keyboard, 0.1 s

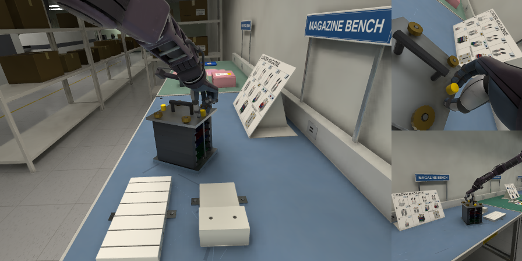R 7 234 623, 2 100 2, 50 -3 86, 28, tips 13 19 105, 20 60 105, 5 60 105, -8 34 55, -18 33 50. Base. Camera 415, -2 43 90, 100 6 0

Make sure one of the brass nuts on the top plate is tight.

> r9 x1
